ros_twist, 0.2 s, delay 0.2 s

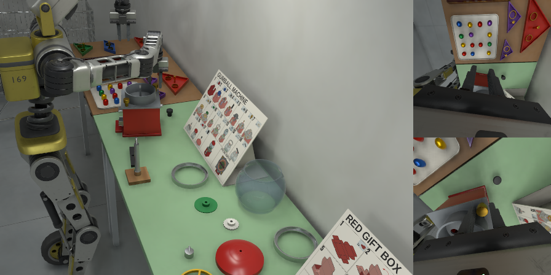R 455 140 169, 1 0 -100, 96 -28 1, 32. L 379 363 307, 0 0 -100, 97 -26 0, 26. Base. Camera -31 -1518 1024, 34 77 -54, 92 -38 5

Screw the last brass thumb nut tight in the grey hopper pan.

right_twist: {linear: {x: 0.000, y: 0.000, z: 0.000}, angular: {x: 0.00, y: 0.00, z: 0.00}}
right_gripper: {position: 0.000}
left_twist: {linear: {x: 0.000, y: 0.000, z: 0.000}, angular: {x: 0.00, y: 0.00, z: 0.00}}
left_gripper: {position: 0.026}
cmd_vel: {linear: {x: 0.000, y: 0.000}, angular: {z: 0.00}}
